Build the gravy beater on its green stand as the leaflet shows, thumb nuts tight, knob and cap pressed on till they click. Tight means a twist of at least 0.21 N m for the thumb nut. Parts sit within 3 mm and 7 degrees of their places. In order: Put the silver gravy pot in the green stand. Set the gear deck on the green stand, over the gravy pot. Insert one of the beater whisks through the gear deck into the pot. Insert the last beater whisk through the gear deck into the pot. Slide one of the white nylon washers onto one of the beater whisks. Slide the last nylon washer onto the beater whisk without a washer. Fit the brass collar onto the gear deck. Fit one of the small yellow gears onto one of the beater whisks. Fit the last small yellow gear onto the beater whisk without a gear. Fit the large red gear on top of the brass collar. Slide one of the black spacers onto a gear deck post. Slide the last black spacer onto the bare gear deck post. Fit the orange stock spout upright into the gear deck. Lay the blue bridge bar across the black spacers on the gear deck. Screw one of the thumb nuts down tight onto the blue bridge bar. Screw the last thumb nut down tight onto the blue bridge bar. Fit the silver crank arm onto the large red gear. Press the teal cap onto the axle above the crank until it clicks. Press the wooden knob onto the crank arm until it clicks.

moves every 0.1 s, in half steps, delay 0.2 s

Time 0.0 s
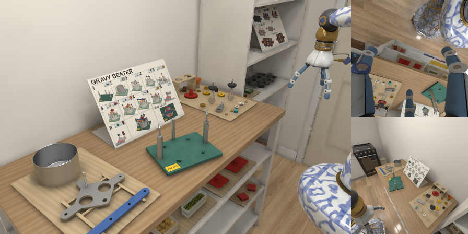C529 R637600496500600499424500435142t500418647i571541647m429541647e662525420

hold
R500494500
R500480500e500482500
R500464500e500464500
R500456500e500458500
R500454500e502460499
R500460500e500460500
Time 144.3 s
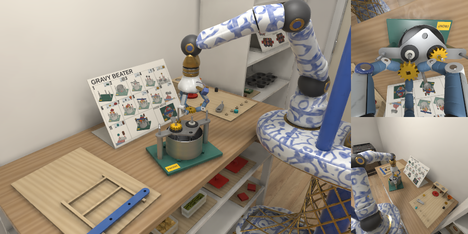C529 R516619481501600500400501498038t500471632i523512631m478512632e592530467

R504510491t500505497i493496497m507497497
R501508497t500504498i494497498m505498498
R500508500
R500512500
R500516500
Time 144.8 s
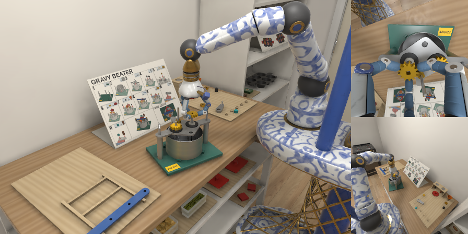C529 R517622478504600501400504497038t500471632i524512632m478512632e591532466

R500516500
R501514502
R501510502
R500508500
R500506500
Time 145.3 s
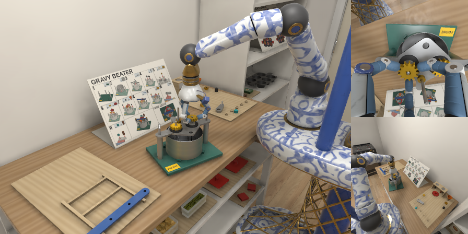C529 R517626478504600501400504497038t500471632i524512632m478512632e590533465

R500506500
R500506500
hold
hold
hold
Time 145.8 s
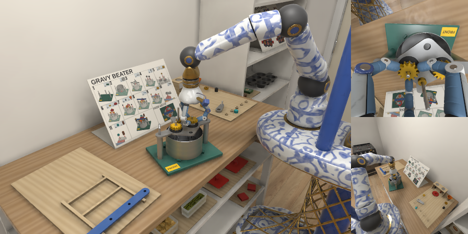C529 R517628478504600501400504497038t500471632i524512632m478512632e589533465

R502504499500498500500
R502510499500496500500
R502508499
hold
hold
R500502500t500503499i495497498m504498499
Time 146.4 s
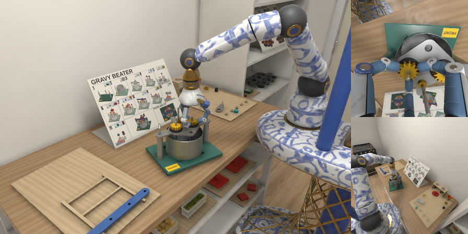C529 R517629478504600501400504495038t500471632i524512632m478512632e589534465

Rt500501500i498499500m501499500
Rt500499500i501500500m499500500
R500498500t500499500i501501500m499501500
R501484502t500498500i502501500m499501500
R501468502t500497500i502501500m498502500
R500464500t500497501i503502501m497502500
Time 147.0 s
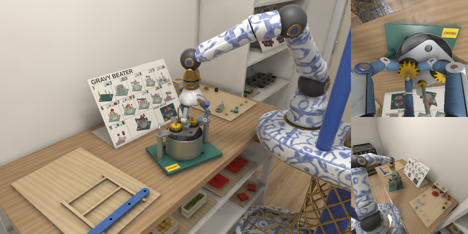C529 R517629477504600501400504495041t500469633i525513632m476512632e589534465

R500472500m497503501e506496499
R500484500t500500501e503500496
Rt500501500i501501500m498502501
Ri500501500
hold
